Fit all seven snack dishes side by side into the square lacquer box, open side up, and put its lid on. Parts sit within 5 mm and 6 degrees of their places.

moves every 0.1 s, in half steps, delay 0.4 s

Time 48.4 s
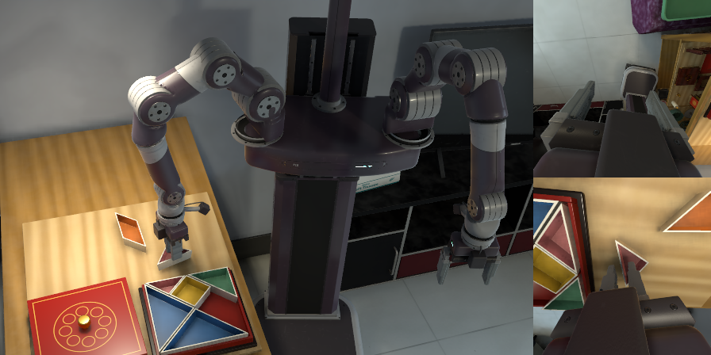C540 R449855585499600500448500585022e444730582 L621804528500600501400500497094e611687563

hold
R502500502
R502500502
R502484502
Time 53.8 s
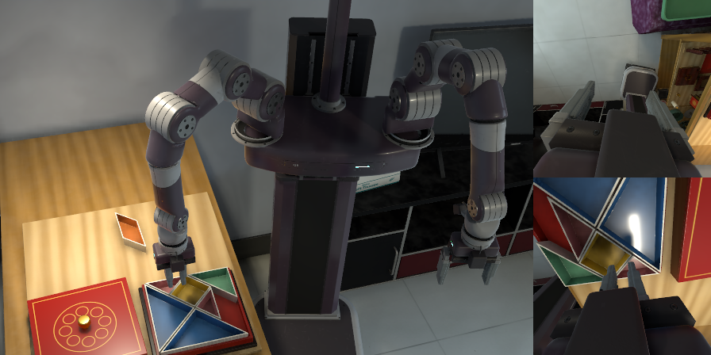C540 R449847560500600499405500469022e451720566 L621804528500600501400500497094e611687563

R439496611502498500500
R448498616502498502500
R461496615502498502500
R471496606
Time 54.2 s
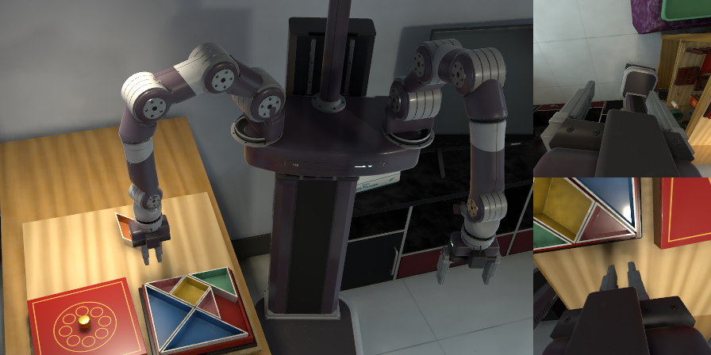C540 R433847579500600499406499467022e437720585 L621804528500600501400500497094e611688563

R479508581502498502500
R487522555
R494516530
R497504512
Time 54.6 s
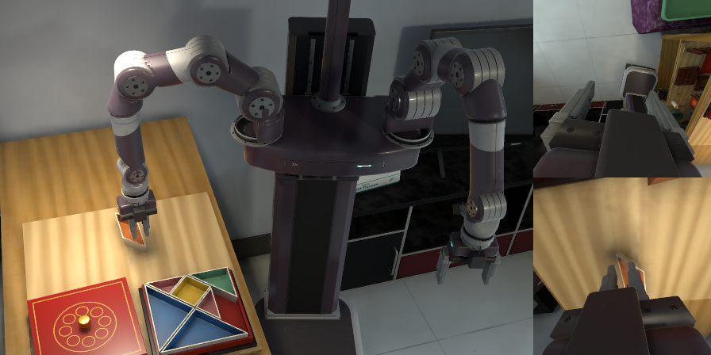C540 R424847600500600499406499466022e432720602 L621804528500600501400500497094e611688563

hold
hold
R498514498
R498532496500500498500
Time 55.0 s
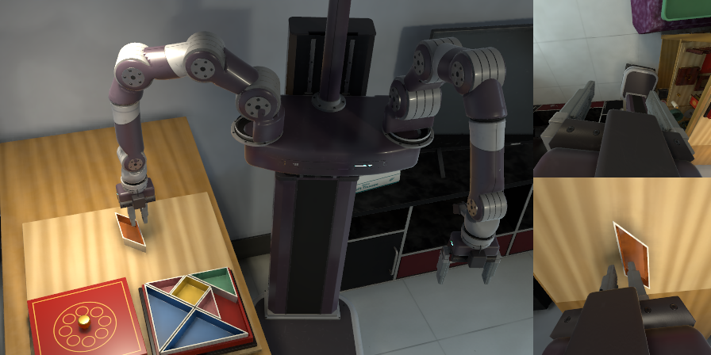C540 R422850613499600500406499465022e431724613 L621804528500600501400500497094e611688563

R500534496
R500526500
R500516502
R502510502500500502478
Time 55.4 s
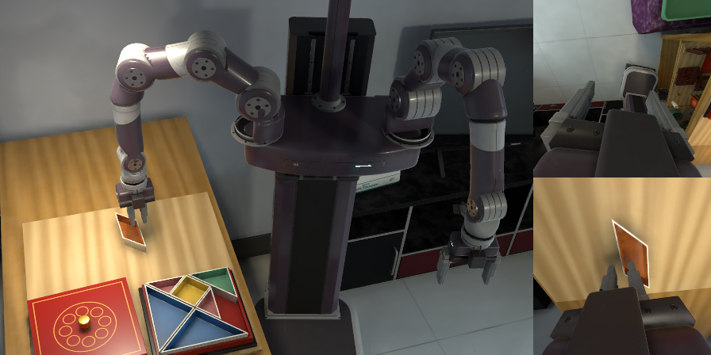C540 R421852613499600500406499465022e431727612 L621804528500600501400500497094e611688563

hold
hold
hold
R502498500
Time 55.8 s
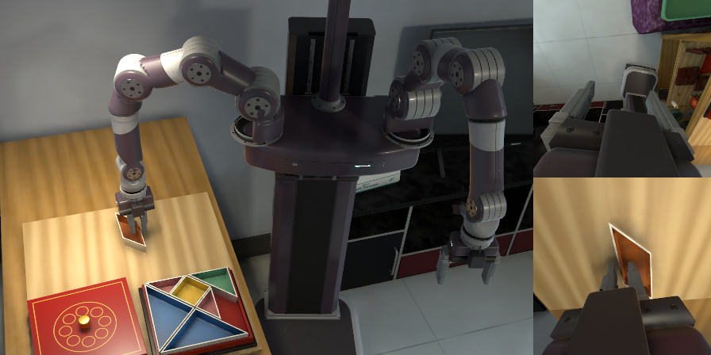C540 R421857612500600500406500465022e430731612 L621804528500600501400500497094e611688563

R502482500
R502462498
R504444480
R510436455
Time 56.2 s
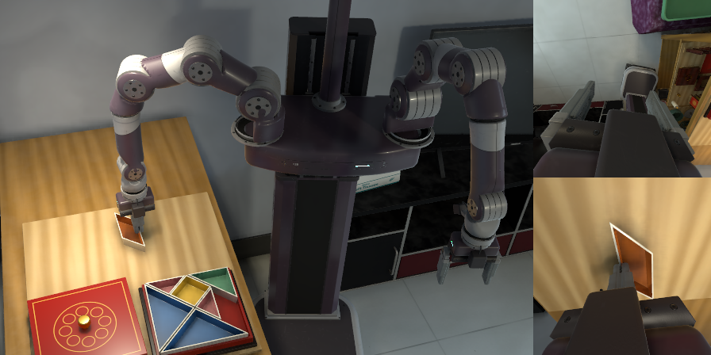C540 R421858612499600500406499465002e431732612 L621804528500600501400500497094e611688563

R516442423
R526454400
R539474385498502500500
R552492380498504500500
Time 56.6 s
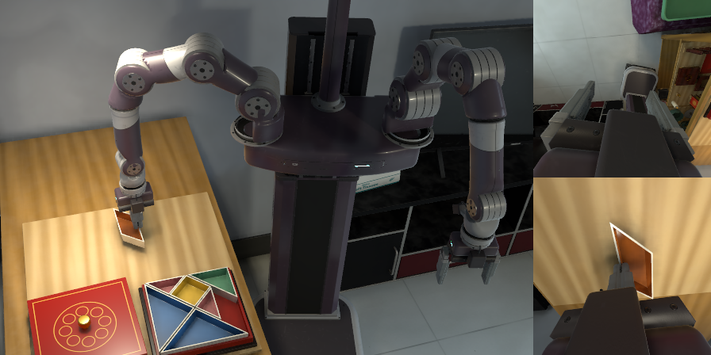C540 R421849609499600501406499465002e432722608 L621804528500600501400500497094e611688563

R564500383
R575500390498502500500
R585500399498502500500
R592500407498502500500
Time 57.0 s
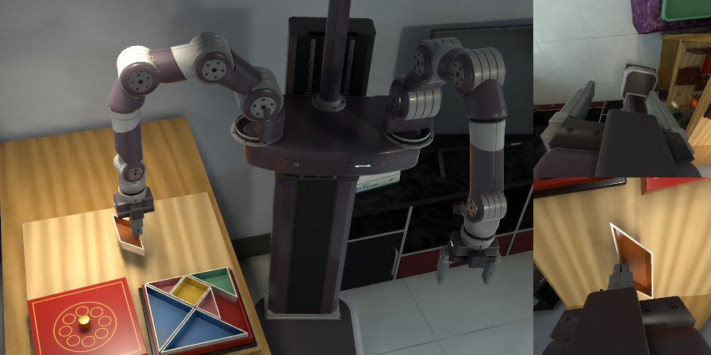C540 R426841588499600501406499466002e439715588 L621804528500600501400500497094e611688563

R599500418498502500500e556498402 Le500500502
R604500428500502500500
R608502437500502500500
R611500445500502500500
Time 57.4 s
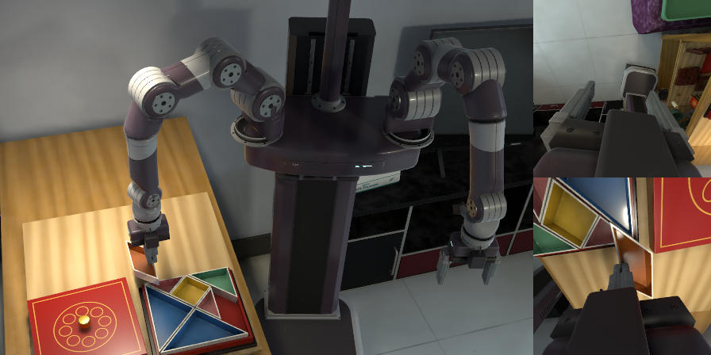C540 R439841567499600500405500467002e449715573 L621804528500600501400500497094e611688563

R614498453498502500500
R613498463498502502500
R607500473498502504500
R596502482498502506500
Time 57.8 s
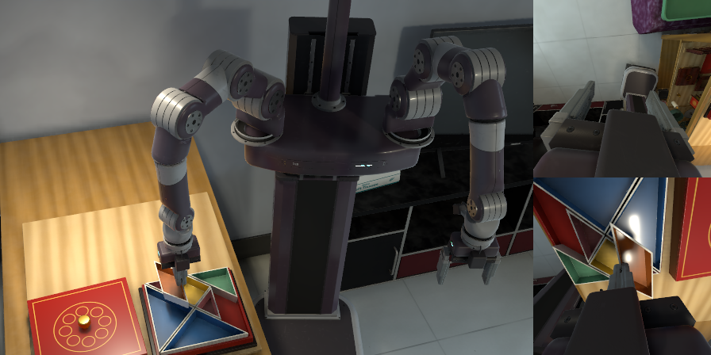C540 R463842549499600500405499469002e469715552 L621804528500600501400500497094e611688564

R573508490495502508500
R548510496495502508500
R524508502
hold
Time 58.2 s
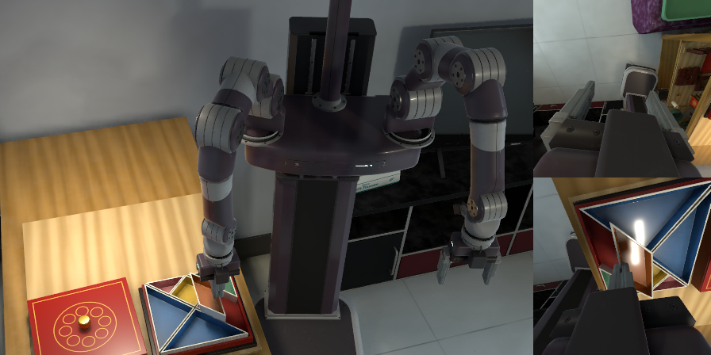C540 R486842542496600499404496471002e491716544 L621804528500600501400500497094e611688564

hold
hold
hold
R502508502
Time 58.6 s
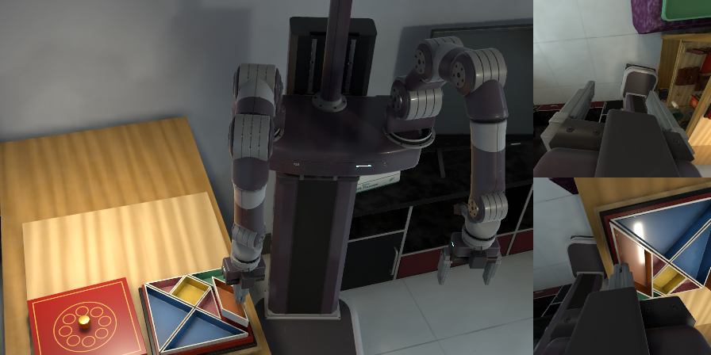C540 R495844541492600497404491472002e499717542 L621804528500600501400500497094e611688564

R502520504500498500500
R502526504
R500524504
R500524502
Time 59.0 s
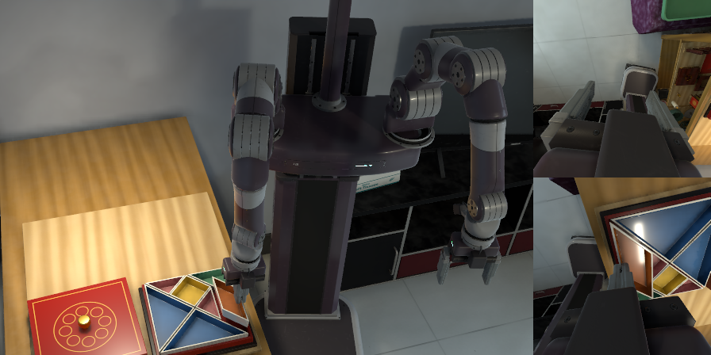C540 R495844541492600497404492472002e499717542 L621804528500600501400500497094e611688564

R500524502
R500522502
R500518502500500500500
R500512502
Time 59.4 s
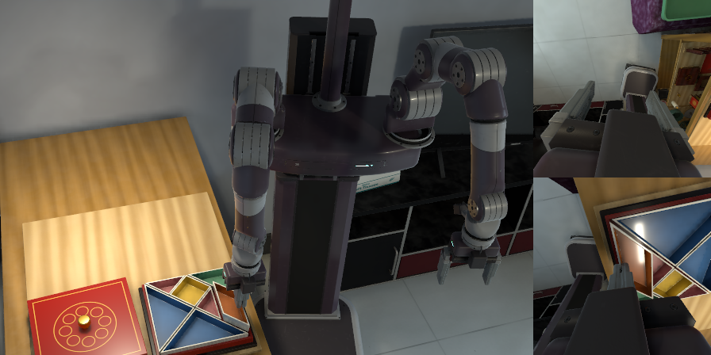C540 R495849541492600497405492471002e500723541 L621804528500600501400500497094e611688564

R500506502500500500520
R500502502
hold
hold
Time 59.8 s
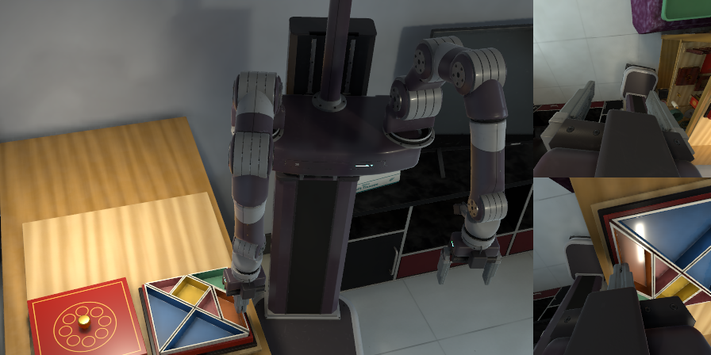C540 R495855541492600498405492471002e499728540 L621804528500600501400500497094e611688564

hold
hold
hold
hold
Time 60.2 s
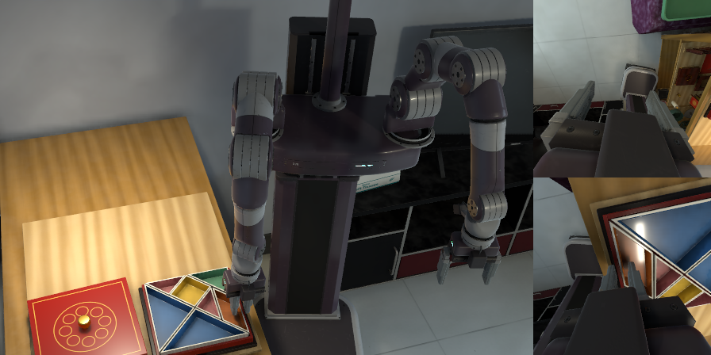C540 R495855541492600498405492471022e500729540 L621804528500600501400500497094e611688564

hold
R498498502
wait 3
R504478502501500490500
R502460502503502484533
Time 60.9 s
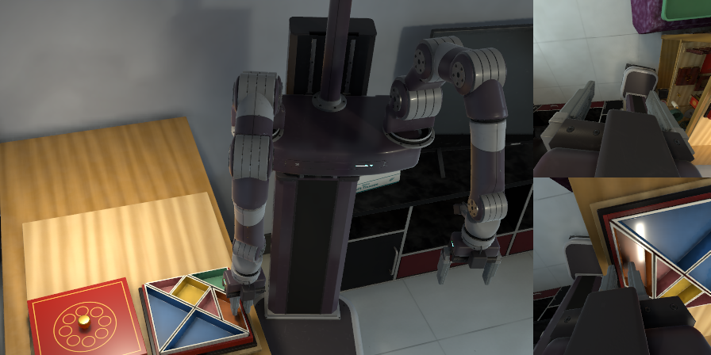C540 R495855541492600498405492471022e499729540 L621804528500600501400500497094e611688564

R480456500503504488500
R456464496500506496500
R431478490500510500500
R409492485502512500500
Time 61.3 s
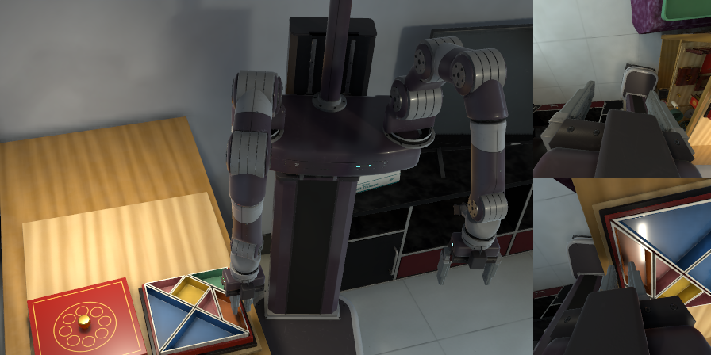C540 R495851541498600499404498471030e497725543 L621804528500600501400500497094e611688564

R391500481502516500500
R381500480500518500500e409506513 Le500500502
R379496482500518500500e412506515
R379494480500516500500e422508522
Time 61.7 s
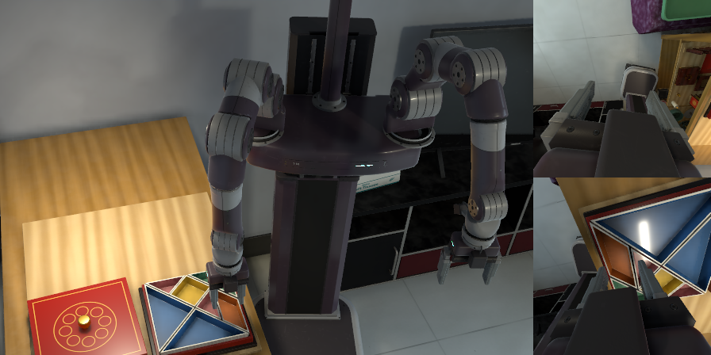C540 R482846539500600499403500477055e484720546 L621804528499600501400500497094e611688564

R377490480500516502500e430510526
R379488480500518502500
R377486478500518502500
R379486480500518502500
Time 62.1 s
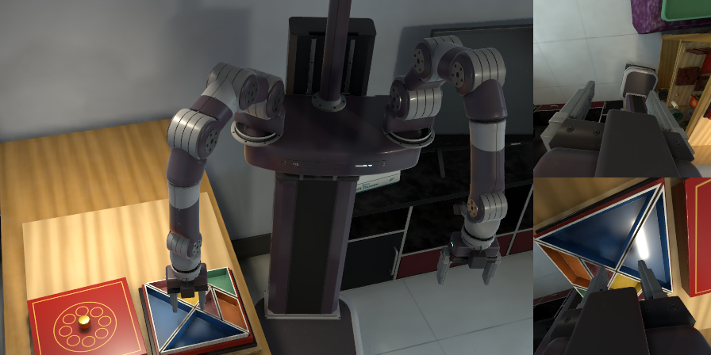C540 R457846535501600500401501490055e465721550 L621804528500600501400500497094e611688564

R379486480500518502500
R379488480500518502500
R389488481500516502500
R403488482500514502500
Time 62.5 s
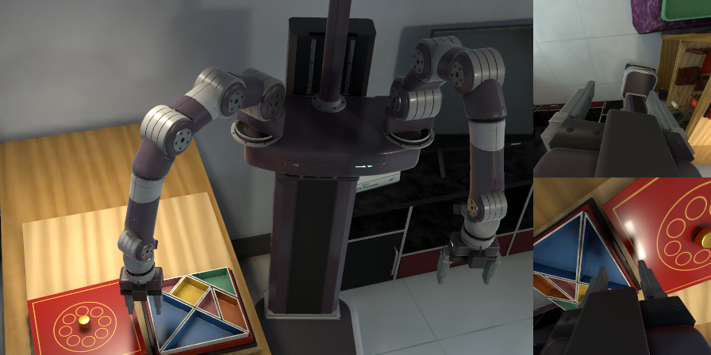C540 R431844530501600500400501502055e453725555 L621804528500600501400500497094e611688564

R427490486498510504500
R450494492498508504500
R476496496
hold
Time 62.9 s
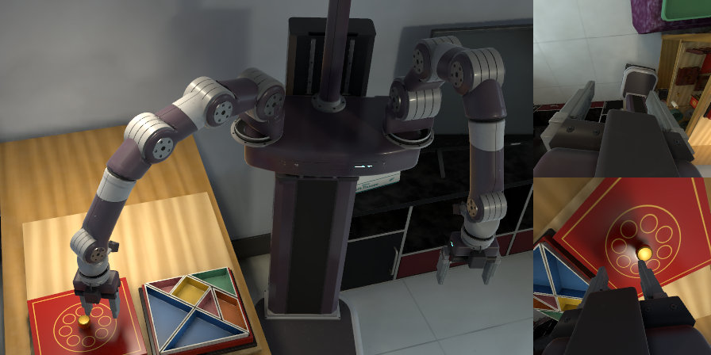C540 R410842526501600500401501513055e446733558 L621804528500600501400500497094e611688564

hold
hold
hold
hold
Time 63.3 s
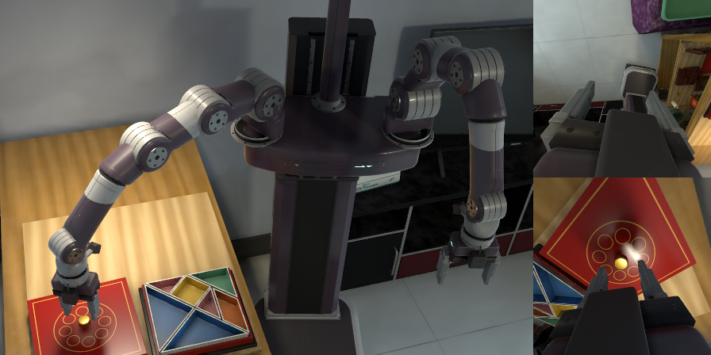C540 R401841525500600500402500517055e443740560 L621804528500600501400500497094e611688564

R504496500
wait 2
R502498500
hold
R502500502
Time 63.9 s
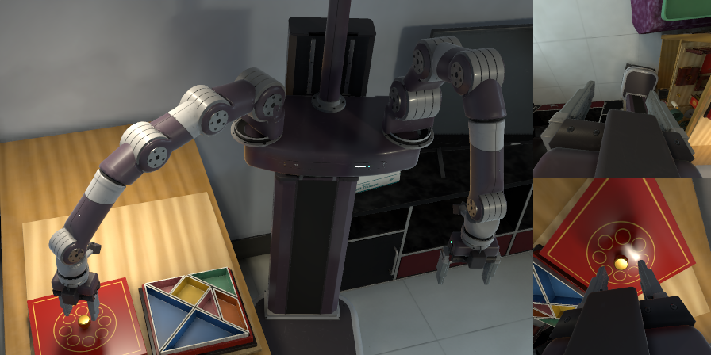C540 R401841524499600500401499517055e443740560 L621804528500600501400500497094e611688564

R502512502
R502528500
R502540500
R504542502
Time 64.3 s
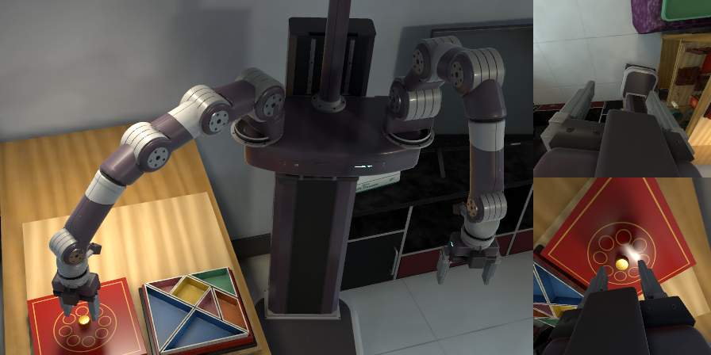C540 R401841524499600500401499517055e443740560 L621804528500600501400500497094e611688564

R502530502500500500500
R500514500500500500460
R502502500500500500460
R504498502500500500465
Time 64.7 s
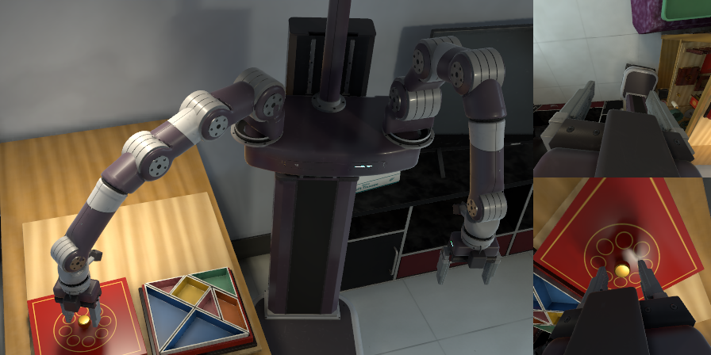C540 R402849524500600500401500517055e443749560 L621804528500600501400500497094e611688564

hold
R502494502
R502480502
R502458502
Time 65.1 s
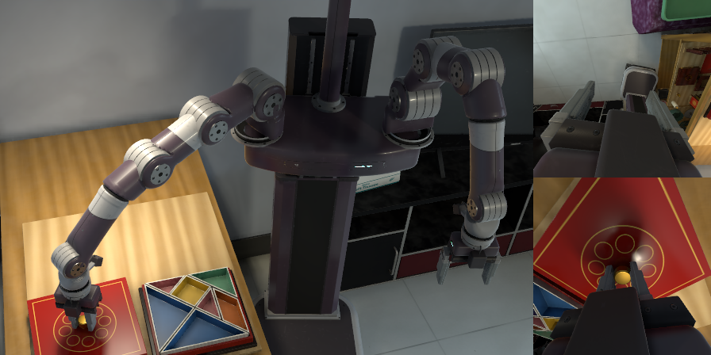C540 R401851524500600500401500517029e443752560 L621804528500600501400500497094e611688564

R502428502
R504410502
R520430506
R541464511500500500500
R569486518
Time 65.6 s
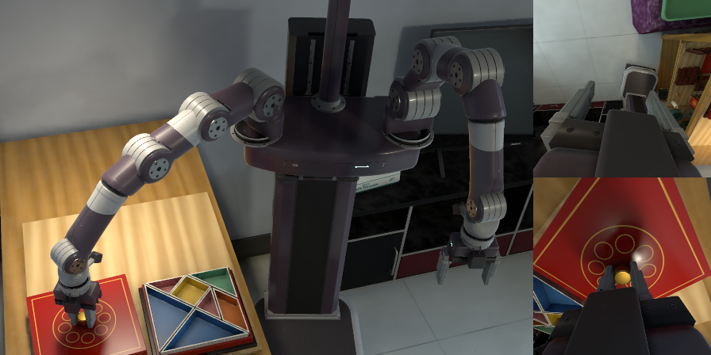C540 R401844524500600500401500517029e443744560 L621804528500600501400500497094e611688564

R590490523500502500500
R606492527500504498500
R616494532
R620494532500502498500
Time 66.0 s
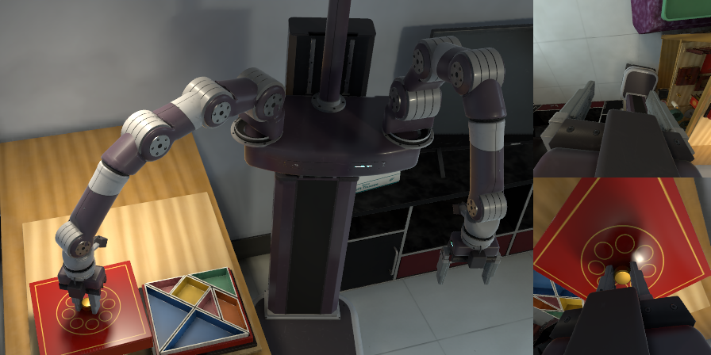C540 R409835526499600499402499517029e446728559 L621804528500600501400500497094e611688564

R618496532502502498500
R618496530502502498500
R616496530500502498500
R608496527500502498500
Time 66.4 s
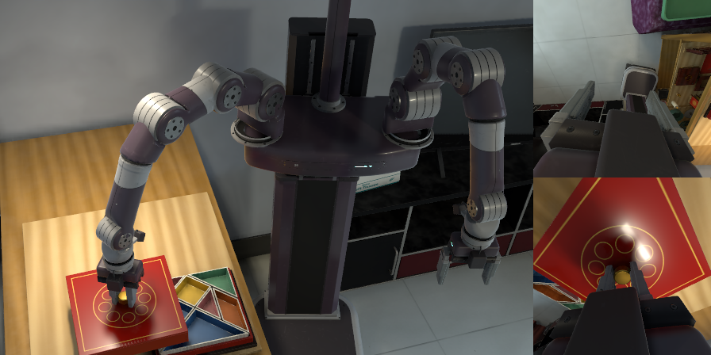C540 R432835531499600499402499520029e455717557 L621804528500600501400500497094e611688564

R596496526502502498500
R573500520
R551506514500500498500
R525504508
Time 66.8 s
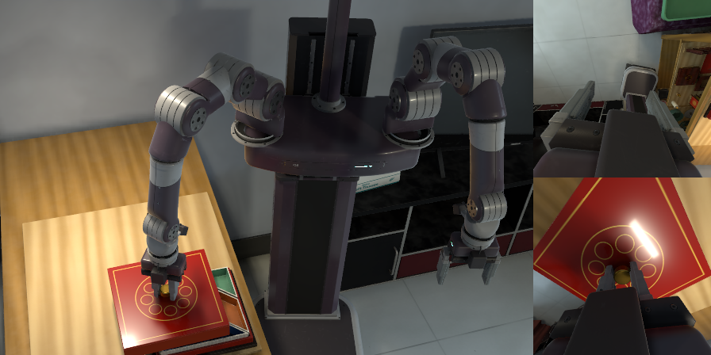C540 R456835537499600499402499522029e466711554 L621804528500600501400500497094e611688564

R508500505
hold
hold
R500506500498502502500e495508490 Le500502500
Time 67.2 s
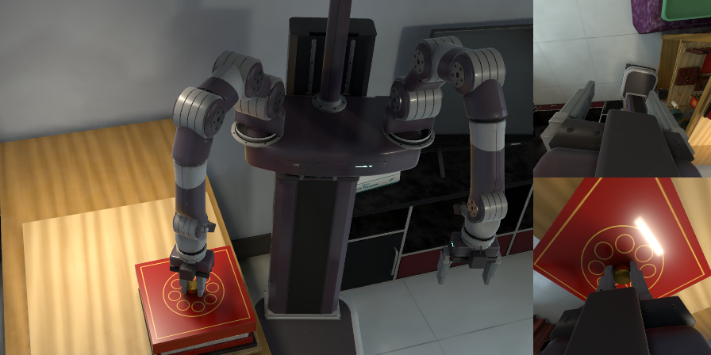C540 R467836540500600500403500523029e473710552 L621804528500600501400500497094e611688564

R498516500494502503500e497506492 Le502498494
R500518502e495520490 Le502498496
R502516502
R502514502
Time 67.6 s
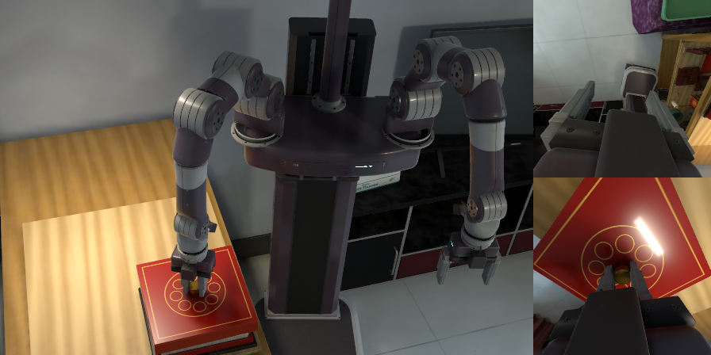C540 R467837540499600499403500523029e472711551 L621804528500600501400500497094e611688564

R502516502
R500520502
R500524502
R500522502
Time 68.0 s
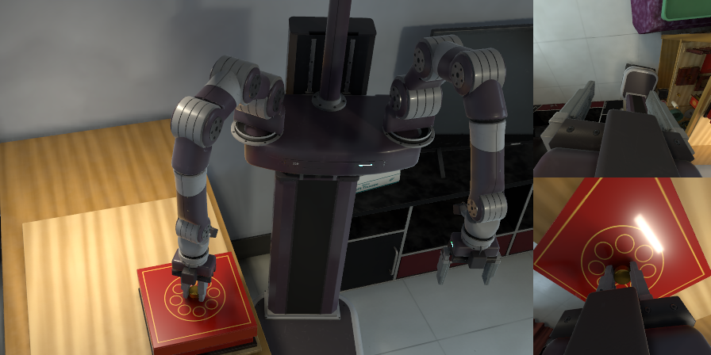C540 R467841540498600497403499523029e472714549 L621804528500600501400500497094e611688564

R502518502
R502510502
R502506502500500500521
hold
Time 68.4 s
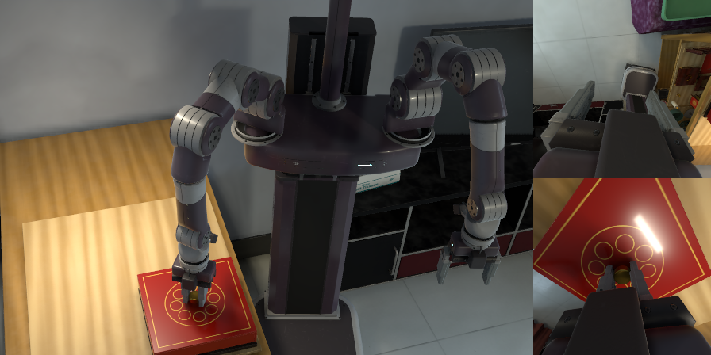C540 R467847540498600497403499523029e471720548 L621804528500600501400500497094e611688564

hold
hold
hold
R500498502
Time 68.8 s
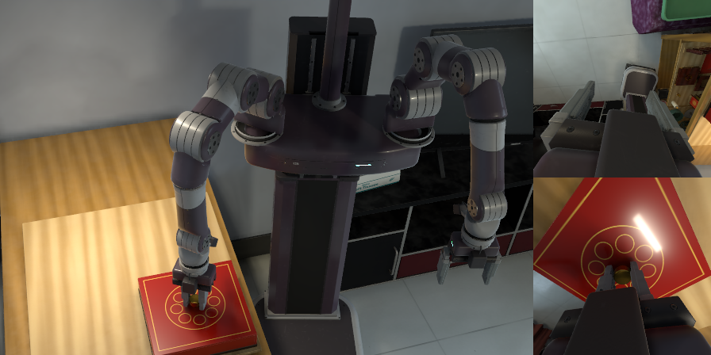C540 R467849540498600497403499523050e471722547 L621804528500600501400500497094e611688564

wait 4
R500498504
hold
hold
hold
R500480502502500498540
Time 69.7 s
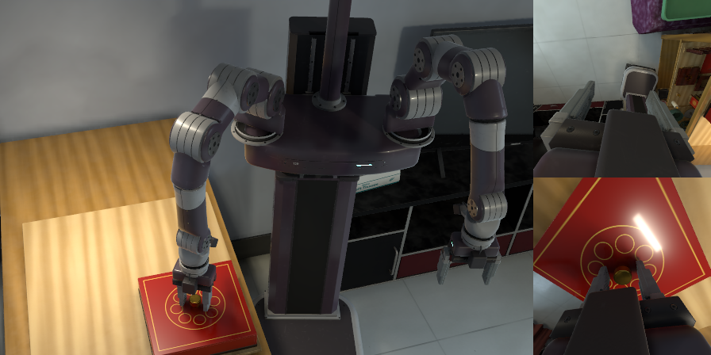C540 R467849540498600497403499523050e471722547 L621804528500600501400500497094e611688564

R500456502504500498540
R500426502502500498524e512432525
R502404502e519416540
R502396502
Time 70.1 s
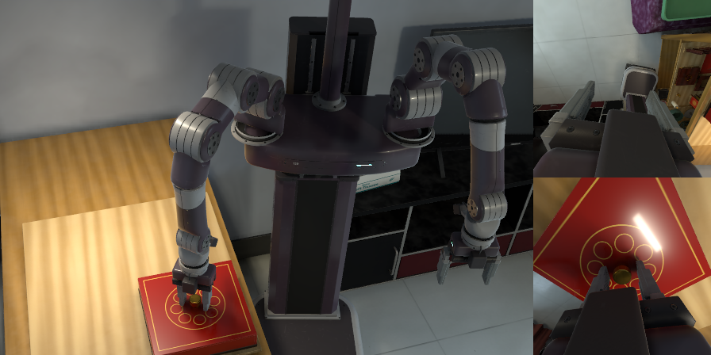C540 R467848540499600498403499523070e471721548 L621804528500600501400500497094e611688564

R502406502
R500430502
R500454502
R498476500
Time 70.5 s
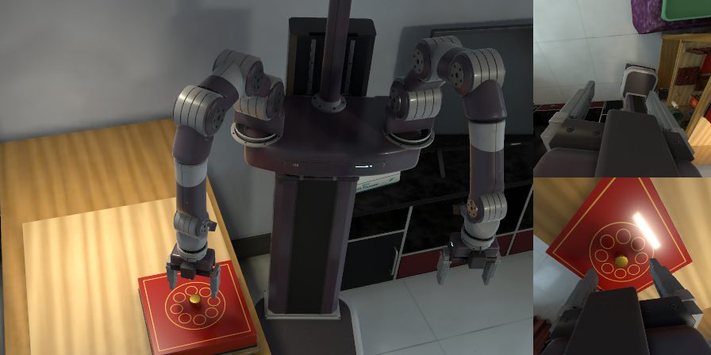C540 R467830540499600498403500523094e474704555 L621804528500600501400500497094e611688564

hold
R500498502502500500500
hold
hold
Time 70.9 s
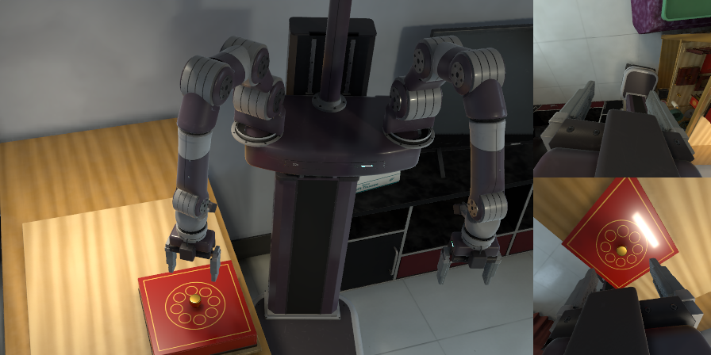C540 R467819540500600499403500523094e476695559 L621804528500600501400500497094e611688564

hold
hold
hold
hold
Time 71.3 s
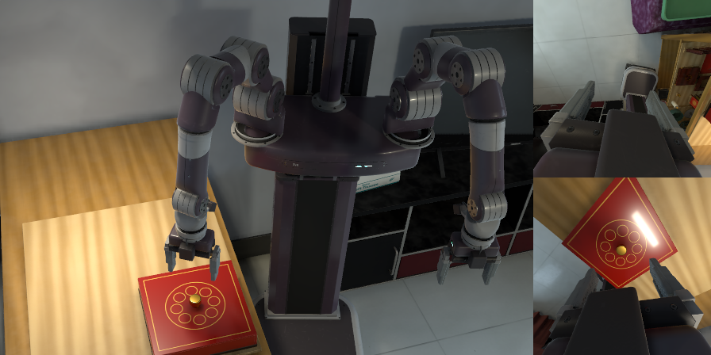C540 R467819540499600499403500523094e476695559 L621804528500600501400500497094e611688564

hold
hold
hold
hold
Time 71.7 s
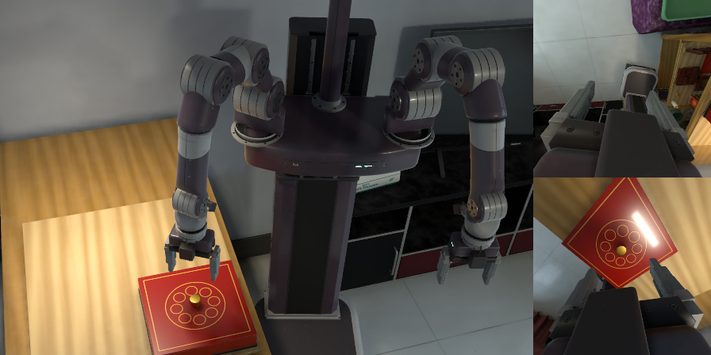C540 R467819540499600499403500523094e476695559 L621804528500600501400500497094e611688564

hold
hold
hold
hold
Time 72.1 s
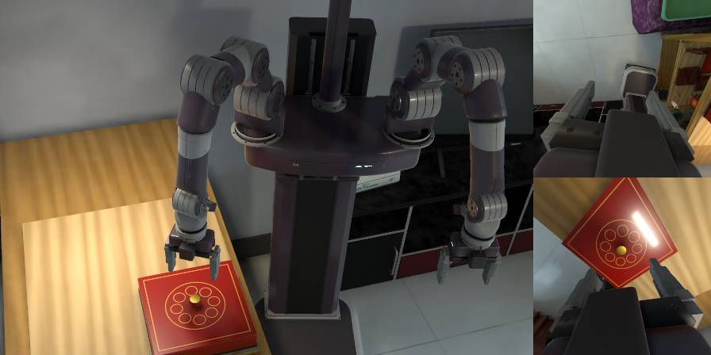C540 R467819540499600499403500523094e476695559 L621804528500600501400500497094e611688564

done
